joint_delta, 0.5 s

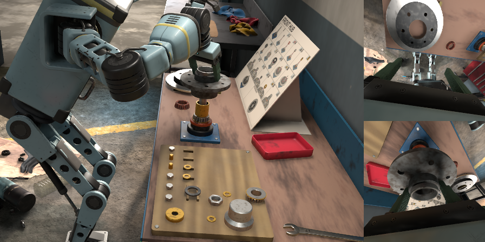R joints 116 63 -70 124 -84 79 7, 469 -213 198, 27 37 -89, -81 58 0, 73. L joints 138 57 -95 111 -56 92 -123, 421 226 208, -23 -27 -94, 5 -96 26, 110. Torso joints 381. Base. Camera 346 -1474 654, 4 89 -45, 100 -1 7

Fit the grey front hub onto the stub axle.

R426524470528427430492490 L500503500504500499501500 T501 B500500500
